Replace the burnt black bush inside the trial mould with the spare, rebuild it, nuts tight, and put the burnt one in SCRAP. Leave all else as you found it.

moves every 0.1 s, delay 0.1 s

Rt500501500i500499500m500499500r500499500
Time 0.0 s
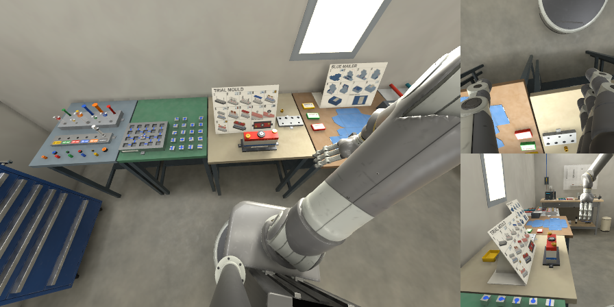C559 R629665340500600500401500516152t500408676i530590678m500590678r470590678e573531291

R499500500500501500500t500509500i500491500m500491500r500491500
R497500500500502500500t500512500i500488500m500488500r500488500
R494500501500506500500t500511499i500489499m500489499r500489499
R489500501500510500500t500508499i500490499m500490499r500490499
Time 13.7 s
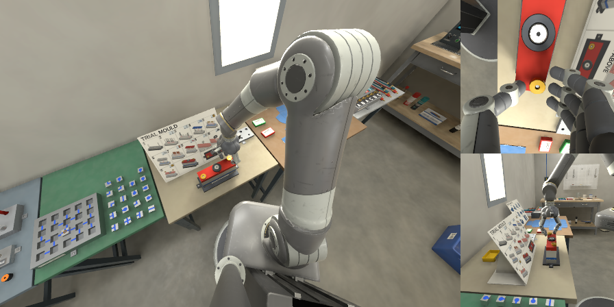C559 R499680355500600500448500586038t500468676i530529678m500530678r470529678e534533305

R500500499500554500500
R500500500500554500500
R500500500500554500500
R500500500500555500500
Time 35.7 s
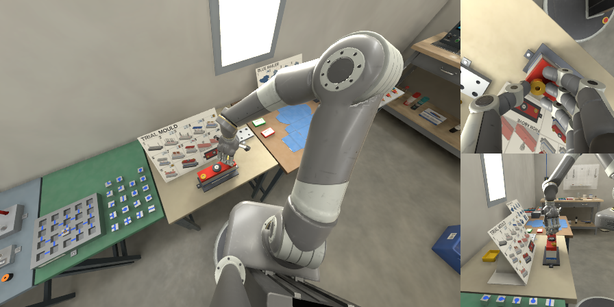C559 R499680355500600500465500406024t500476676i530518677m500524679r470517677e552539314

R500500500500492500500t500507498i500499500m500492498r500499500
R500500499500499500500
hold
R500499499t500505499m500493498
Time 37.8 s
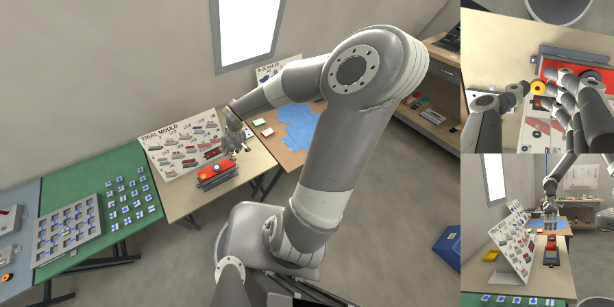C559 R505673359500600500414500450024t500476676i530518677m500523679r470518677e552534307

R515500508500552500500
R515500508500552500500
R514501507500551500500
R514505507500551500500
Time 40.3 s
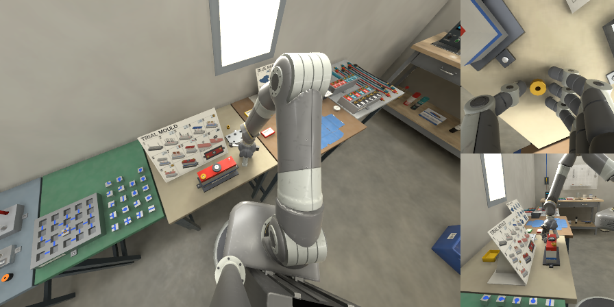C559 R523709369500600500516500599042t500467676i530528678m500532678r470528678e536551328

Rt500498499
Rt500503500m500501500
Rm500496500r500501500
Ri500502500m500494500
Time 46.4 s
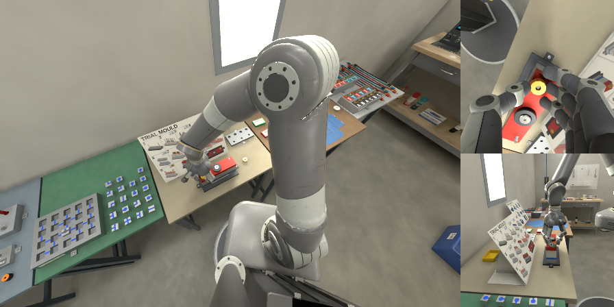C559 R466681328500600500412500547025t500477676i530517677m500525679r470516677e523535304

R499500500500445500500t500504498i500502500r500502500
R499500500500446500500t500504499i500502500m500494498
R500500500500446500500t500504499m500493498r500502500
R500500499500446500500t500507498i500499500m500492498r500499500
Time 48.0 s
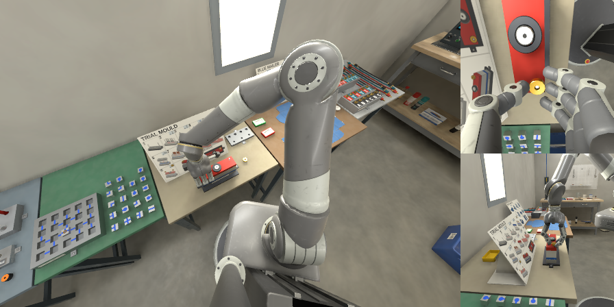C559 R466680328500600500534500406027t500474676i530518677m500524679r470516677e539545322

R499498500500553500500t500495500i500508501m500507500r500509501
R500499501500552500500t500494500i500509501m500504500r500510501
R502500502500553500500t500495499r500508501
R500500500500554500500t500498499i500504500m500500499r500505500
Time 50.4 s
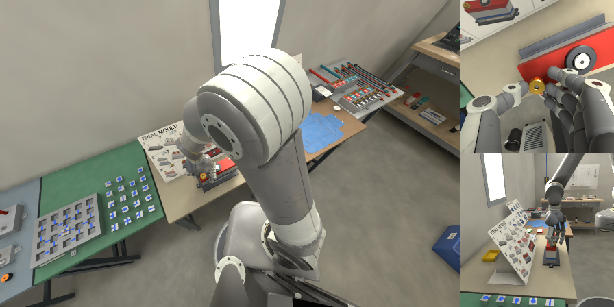C559 R466680328500600499600500497027t500473676i530524678m500524678r470524678e507532285

R501501500501522500500t500503499i500499500m500499500r500499500
R501501500500495500500t500509497i500498499m500495498r500498499
R501502500500470500500t500515494i500495498m500492497r500495498
R501501500500454500500t500516494i500494498m500491497r500494498
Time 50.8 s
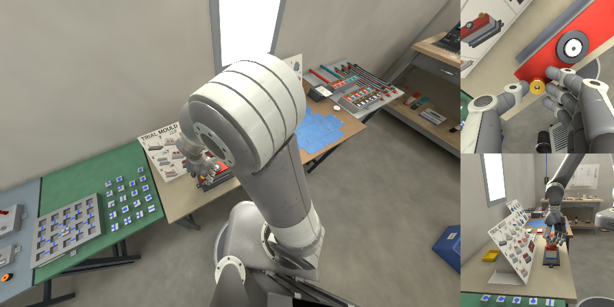C559 R466680328500600500598500482025t500475676i530521677m500524678r470521677e505532283

R501500499500446500500t500516494i500494498m500490497r500494498
R502500499500442500500m500489497r500496499
R502500499500441499500m500488497
R502500500500443499500t500514495i500498500
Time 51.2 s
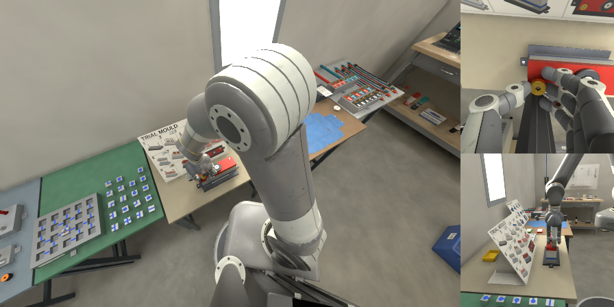C559 R465680328500600500579500561023t500478675i530515675m500524678r470515675e509532287

R503500501499444500500i500499500
R503500501499444500500t500512496
R502500501500445500500t500511497i500501501m500488497r500501501
R501500501500445500500t500510497
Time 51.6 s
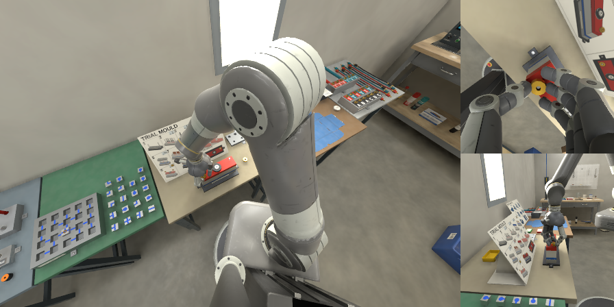C559 R465680328500600500506500600023t500478675i530514675m500524678r470515675e513532292

R501500501500444500500t500509497i500502501m500489497r500502501
R501500502500445500500t500508497m500491497
R500500502499445500500t500506498i500502501m500492498r500502501
R500500501499444500500t500505499i500502501r500502501
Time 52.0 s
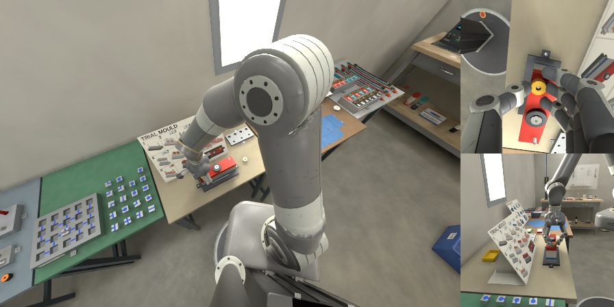C559 R466680328500600500429500570023t500478675i530516676m500524678r470516676e517533297

R500501501500444501500m500491498
R500501501500444501500t500505498i500502500r500502500
R499500501500445500500t500504498m500493498
R499501500500445500500t500504499i500502500m500494498r500502500
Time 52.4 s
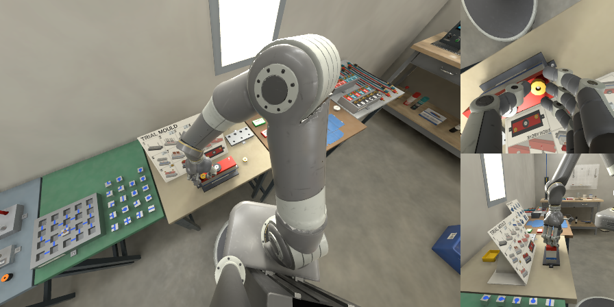C559 R466680328500600500400500492024t500477676i530518677m500524679r470518677e522534302

R499501500500445500500i500501500m500493498r500501500
R500500500500445500500t500509498i500499500m500492498r500498500
R500500500500445500500t500512496i500497499m500490497r500497499
R500501499500445500500t500511496
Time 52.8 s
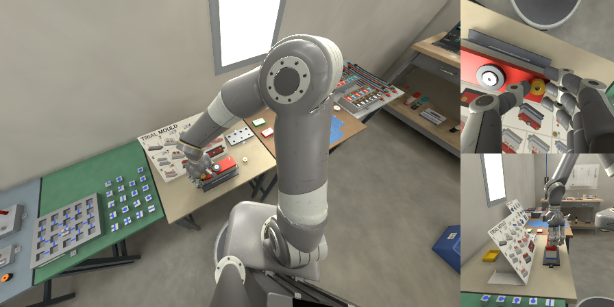C559 R466680328500600500441500420023t500477676i530519677m500524678r470519677e527536308

R499501499500446500500t500510497
R499500498500447500500t500506498m500493498
R500501498500448500500t500502499i500501500m500498499r500500501e514510517
R500501498500450500500t500499500i500502500m500501500r500501500e519516524
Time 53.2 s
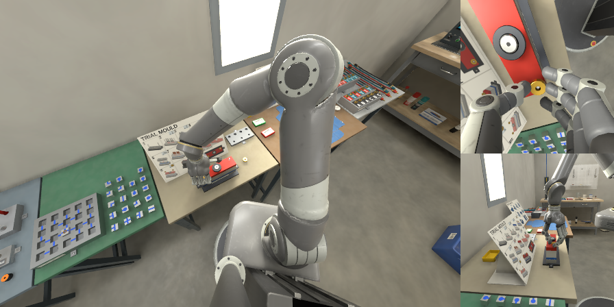C559 R466680328500600500520500402023t500477676i530516676m500524678r470517676e532539314

R500501498499466500500t500498500i500503500m500502500r500503500e516515520
R501501499499487500500t500497500i500504501m500504500r500504500
R500500499t500496499i500505500m500505500r500506500
Rt500493500i500509501r500509501
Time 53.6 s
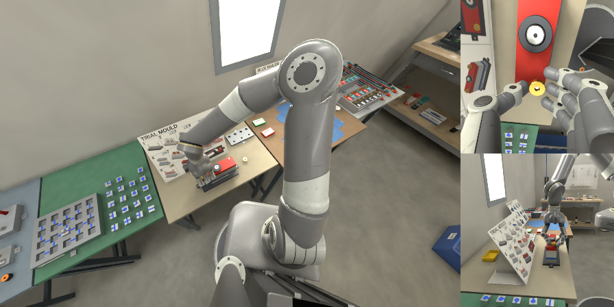C559 R466680328500600499557500418029t500474676i530520676m500526678r470520676e538544321

Rt500494500i500508501r500508501
Rt500496500i500506501
R500499499500511500500i500504501r500503501e493493491
R500498499500533500500r500502501e480482476
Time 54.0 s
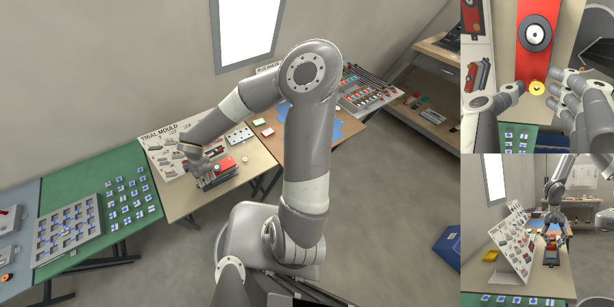C559 R466680328500600499555500416038t500468676i530528677m500529678r470528677e538544321

R500498500501549500500
R500498500501553500500
R501500501500552500500
R501500501499553500500
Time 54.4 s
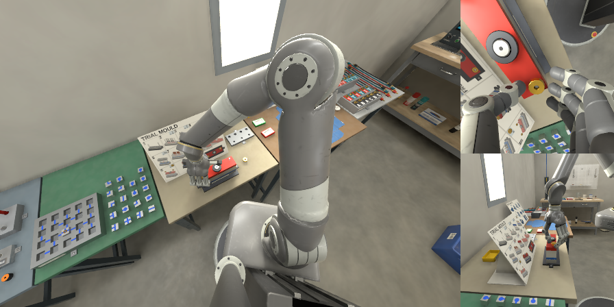C559 R466680328500600500485500401038t500468676i530529678m500529678r470529678e531538312

R500499500499554500500
R500500499500555500500
R500500500500555500500
R500500500500554500500
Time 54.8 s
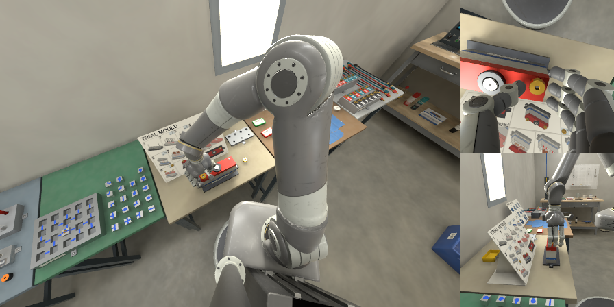C559 R466680328500600500416500446038t500468676i530529678m500529678r470529678e526535306

R500500500500554500500
R501500499500555500500
R501499500500555500500
R500499500500554500500
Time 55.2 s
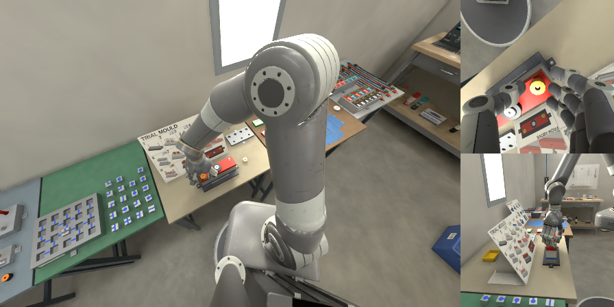C559 R466680328500600500404500528038t500468676i530529678m500529678r470529678e521533301

R500500500500554500500
R500500500500554500500
R500500500500554500500
R500500500500555500500
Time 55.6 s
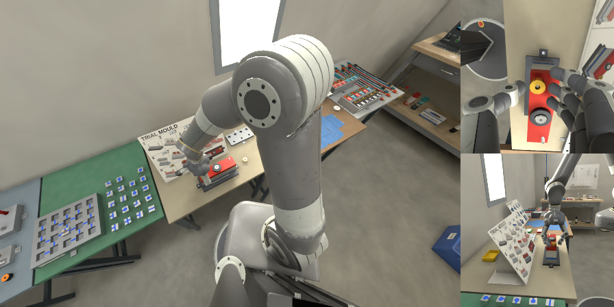C559 R466680328500600500457500590038t500468676i530529678m500529678r470529678e516532295

R500500500500555500500
R500499500500554500500
R500500499500554500500
R500500499500554500500t500506500i500495500m500494500r500495500
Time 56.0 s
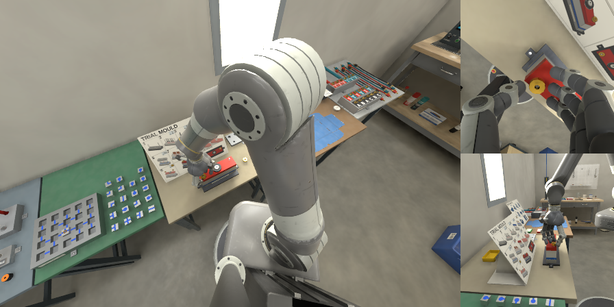C559 R466680328500600500540500592038t500468676i530529678m500529678r470529678e512532291

R500500500500554500500t500509500
R501500500500555500500t500504500r500495500
R501501500500555500500t500504500i500495500m500495500r500495500
R500501500500553500500t500501500i500499500m500499500r500499500
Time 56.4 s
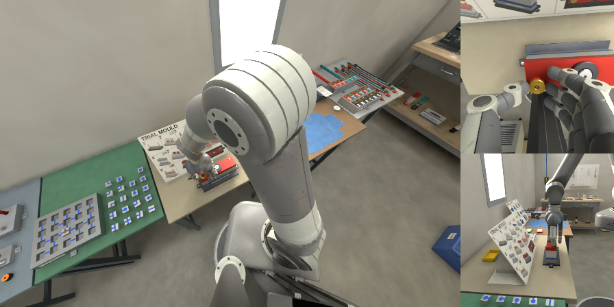C559 R466680328500600500595500530027t500474676i530525678m500524678r470524678e508532286

R500501500500546499500t500507498i500498499m500496498r500497499
R500501500500535499500t500513496i500496498m500493497r500495498
R500501500500511500500t500517494i500493498m500491497r500493498
R501500500500486500500r500494498
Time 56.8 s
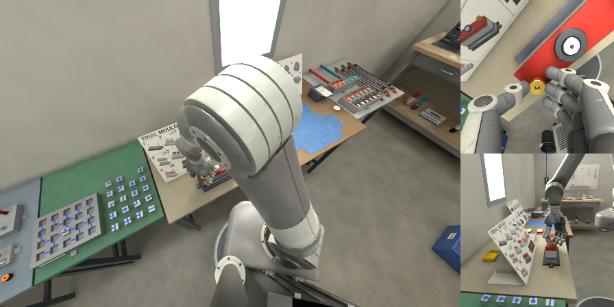C559 R466680328500600500595500470023t500476675i530521677m500523678r470520677e504532282

R502500500500463500500i500495499m500489497r500495499
R502500500500448500500t500514495i500496499m500488497
R502500500500442500500
R502500500500441500500i500499500
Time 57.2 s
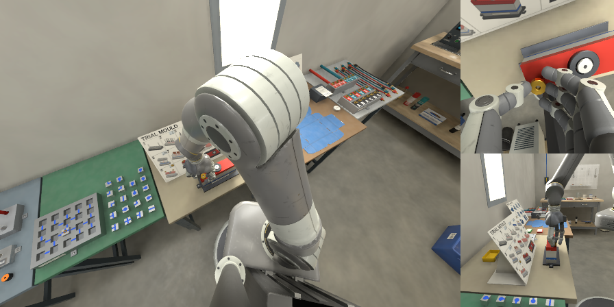C559 R465680328500600500596500528022t500478675i530515675m500523678r470515676e506532285

R502500501500442500500t500512496
R502500501500443501500t500510497i500502501m500489497r500501500
R502500501500443501500t500509497r500502501
R501500501500443500500t500508498i500503501m500490498
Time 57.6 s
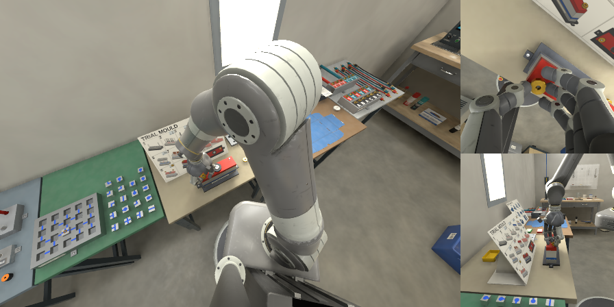C559 R466680328500600500540500592022t500478675i530515676m500524678r470514676e511532290

R500500501500444500500t500507498m500491498r500502501
R500500501500444500500t500506498r500502501
R500501501500444500500t500506498i500502500m500493498
R500501501500444500500t500505498r500502500
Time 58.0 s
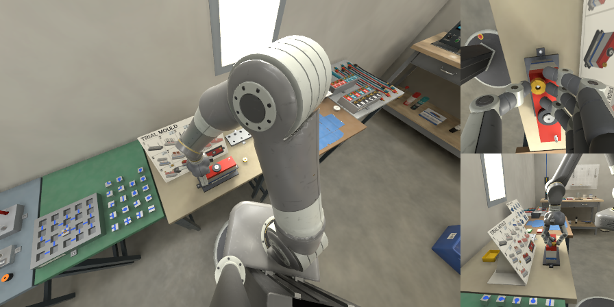C559 R466680328500600500456500590023t500477675i530517676m500524679r470517677e515532294

R500500500500445500500i500502501
R500501500499445500500m500492498
R500501500499445500500t500507498i500499500m500491498
R499500500500446500500t500508497m500491497r500499499
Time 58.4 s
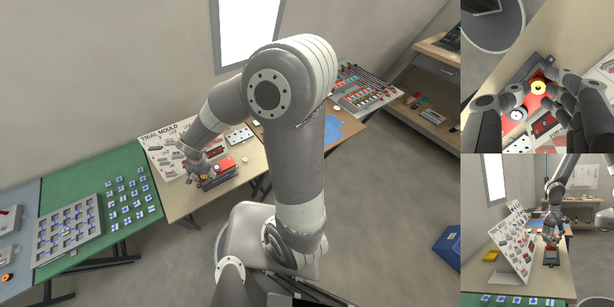C559 R466680328500600500403500525023t500477675i530520677m500524679r470518677e520533300

R499501499500445500500t500509497i500498499m500490497r500498500
R500501499500445500500
R500500499500446500500t500510497i500498500
R500500499500445500500t500509497i500499500
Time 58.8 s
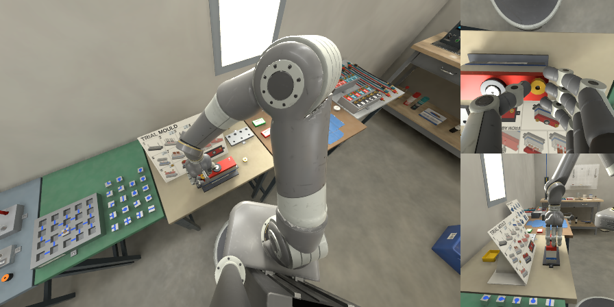C559 R466680328500600500417500444023t500477675i530518676m500523678r470517677e525535305

R500501498500445500500
R500501498500447500500t500508498m500492498
R501501498500448500500t500507498i500501500m500491498r500501500
R501501498500447499500t500506498m500492498
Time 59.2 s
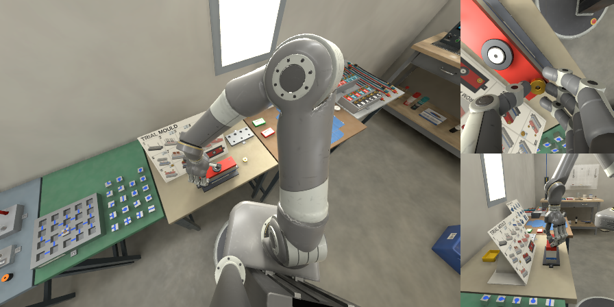C559 R465680328499600500486500401023t500477675i530517676m500523678r470516677e530537311

R501501498500449499500i500502500m500493498r500502500
R501501499499461500500t500506498m500493498e512510514
R501501499499477500500t500505498m500494498
R502500499500502500500t500502499i500499500m500498499r500499500
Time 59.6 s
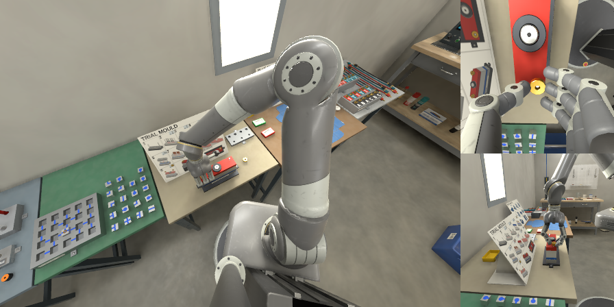C559 R465680328500600500550500414023t500477676i530519677m500523678r470518677e535541317

R501499499500527500500t500499500i500499500m500501500r500499500
R501499499500543500500t500498500i500501500m500502500r500501500
R502499500500551499500t500497500i500504500m500503500r500504500
R501499499500553499500t500496500i500505500m500504500r500505500
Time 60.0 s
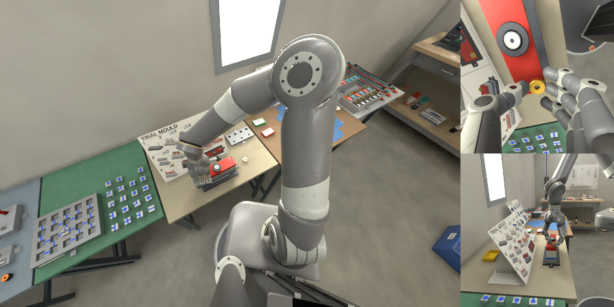C559 R466679328500600500508500400027t500474676i530519677m500525679r470518677e533539314

R500500499500552500500t500494500i500508501m500505500r500509501
R500500500500553500500t500495500i500507501r500508501
R500500501500554500500t500497500i500506501r500507501
R500500500500554500500
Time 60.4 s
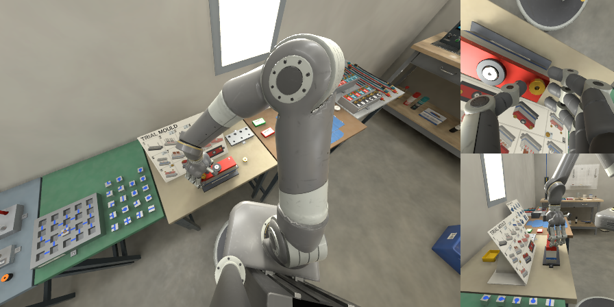C559 R466679328500600500432500426037t500469676i530526677m500529679r470526677e528536309

R500499500500554500500
R500499500500555500500
R500500500500555500500
R500500500500554500500
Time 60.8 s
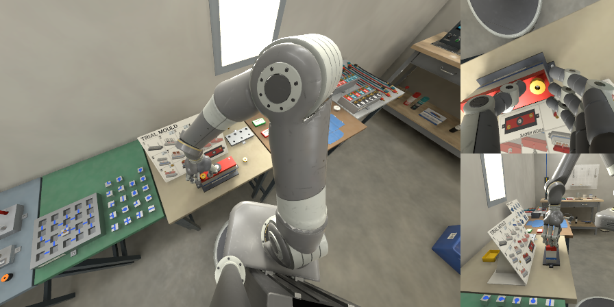C559 R466679328500600500400500503038t500469676i530529678m500530679r470529678e523534303

R500500500500554500500
R501500500500555500500
R501500500500554500500
R500500499500554500500
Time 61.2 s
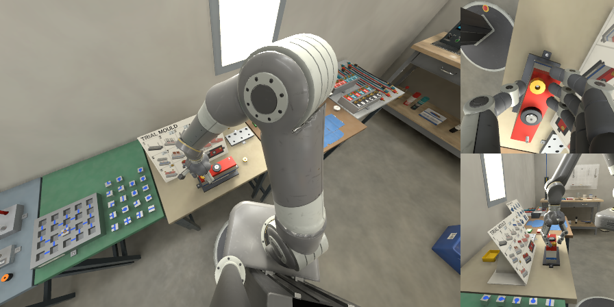C559 R466679328500600500436500577038t500469676i530529678m500530679r470529678e519533298

R500500499500554500500
R500500500500555500500
R500500500500555500500
R500500500500554500500
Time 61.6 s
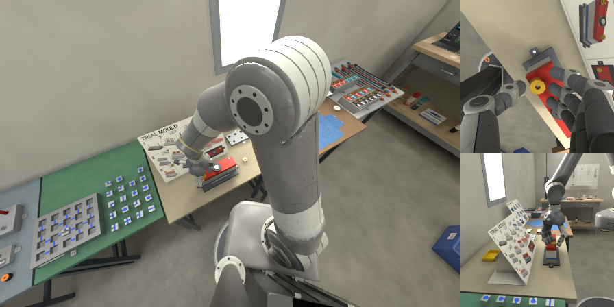C559 R466679328500600500516500599038t500469676i530529678m500530679r470529678e514532293

R500500500500554499500
R500500500500554499500t500502500i500499500m500497499r500499500
R500500500500554500500t500505500i500496500m500494499r500496500
R501500500501555500500
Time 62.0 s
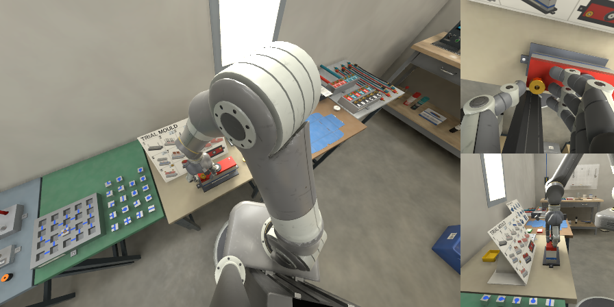C559 R466679328500600499585500553036t500469676i530528678m500529678r470529678e510532288

R501501500501555500500t500505500i500496500m500495500r500496500
R500502499500554500500t500505500i500496500m500496500r500496500
R500501500500541500500t500500499i500496500m500496500r500496500
R500500501500519500500t500501499i500501500m500501500r500501500
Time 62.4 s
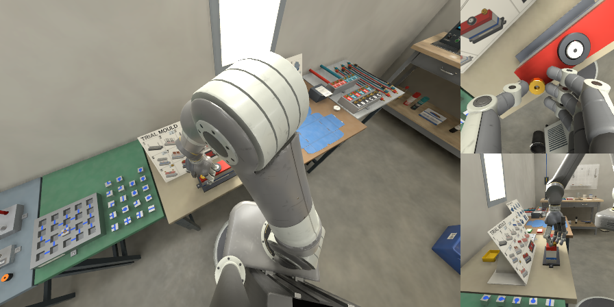C559 R466680328500600500597500474027t500474676i530523678m500523678r470524678e505532283

Rt500507498i500499500m500497499r500499500
Rt500513496i500496499m500494498r500496499
Rt500517494i500493498m500491497r500492498
R501500499500487500500
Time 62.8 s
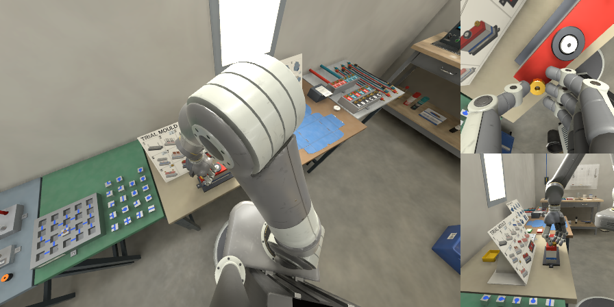C559 R465680328500600500594500465024t500477675i530521677m500523678r470521677e504532282

R502500499500463500500t500515495i500495499m500489497r500495499
R502500499500447500500i500497499m500488497r500497499
R502499499500444500500
R503500500500444500500t500513496
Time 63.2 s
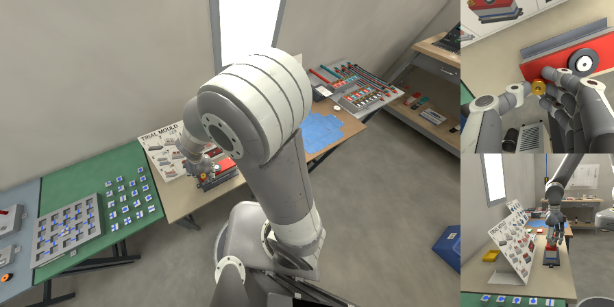C559 R465680328500600500597500523023t500478675i530515676m500524678r470515676e507532285

R503500500500444500500t500512496m500488497r500501500
R502500500500444500500t500510497i500501501m500490497
R502500501500444500500t500509497i500502501r500502501
R502500501500444500500t500508497i500503501m500491497r500502501
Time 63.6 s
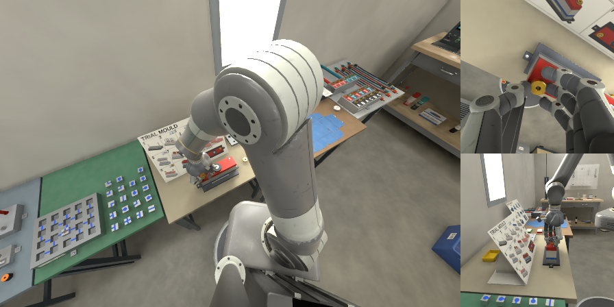C559 R465680328500600500547500588023t500478675i530515676m500524678r470516676e511532290

R501500501500444500500t500507498r500502501
R501500501500444500500m500492498r500502501
R501500501500444500500t500506498
R501500501500444500500e513503515
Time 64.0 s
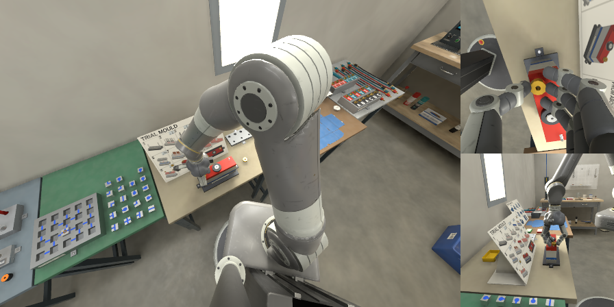C559 R466680328500600500464500593023t500477676i530518676m500524678r470518677e515532294

R500500501500445500500
R500500501500445500500
R500500501500445500500
R500500500500445500500
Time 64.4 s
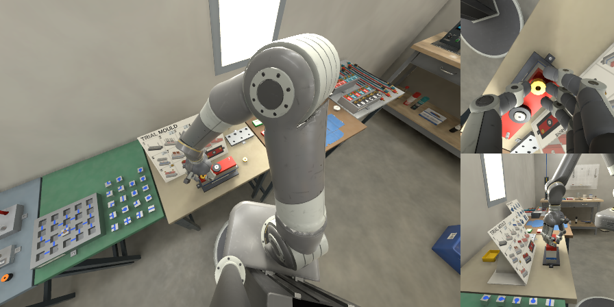C559 R466680328500600500406500534023t500477675i530518676m500524678r470518677e520533300

R499500500500445500500
R499500500500445500500
R499500500500445500500
R500501499500445500500
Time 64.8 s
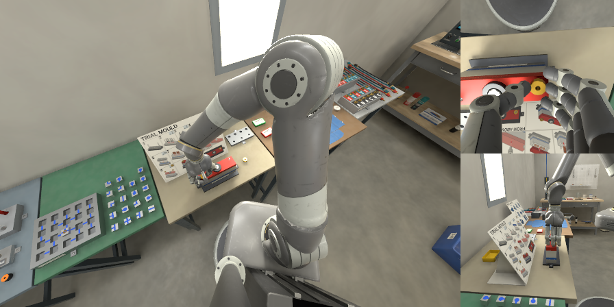C559 R466680328500600500413500451023t500477676i530518676m500524678r470518677e525535305

R500501499500446500500
R500500499500447500500
R500500499500448499500
R500501499500448499500
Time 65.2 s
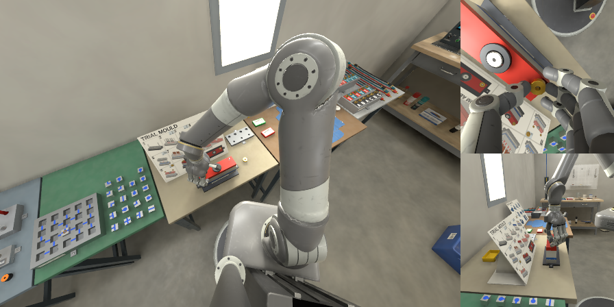C559 R466680328500600500478500403023t500477676i530518676m500524678r470518677e531538311

R501501498499450500500t500508498m500491498e517514522
R501500498499455500500
R501500499500467500500t500506498m500495498
R500499498500491500500t500501499m500499499
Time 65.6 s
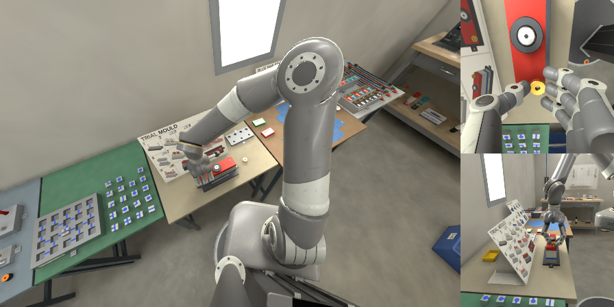C559 R465680328500600500548500412023t500477676i530518676m500523679r470518677e537543319

R501499498500516500500t500499500i500501500m500501500r500501500
R501499499500537500500t500498500i500503500m500503500r500503500e487489484
R501499499500549500500t500497500i500504500m500504500r500504500
R500499499500552500500t500495500i500506501m500506500r500507501
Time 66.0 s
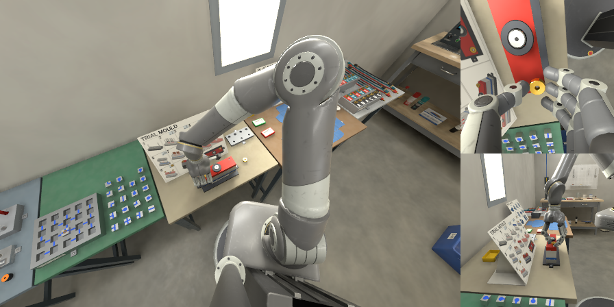C559 R465679328500600500517500401028t500474676i530519676m500525679r470520677e535541316

R501500500500552500500t500494500i500508501r500508501
R501500501500553500500r500507501
R500500500499554500500i500505501m500501500
R500500500499555500500t500499500i500503501
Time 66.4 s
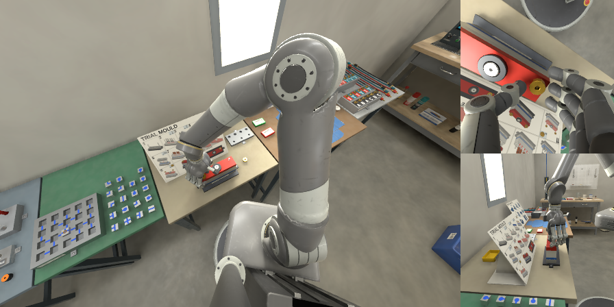C559 R466679328500600500439500421038t500468676i530527677m500530679r470527678e530537310

R500500500500555500500
R500499500500554500500r500501500
R500500499500554499500
R500500500500555500500
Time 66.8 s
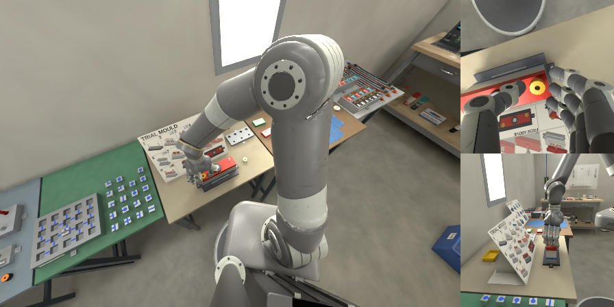C559 R466679328500600500400500494039t500468676i530529678m500530679r470529678e525534304

R500500500500554500500
R501499500500554500500
R500500500500555500500
R500500500500555500500
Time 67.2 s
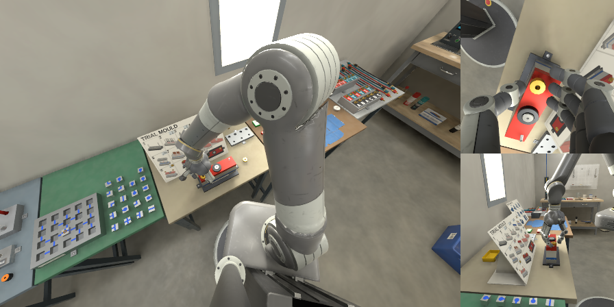C559 R466679328500600500430500571039t500468676i530529678m500530679r470529678e520533299

R500500500500554500500
R501500499500554500500
R501500500500554500500
R500499500500554500500
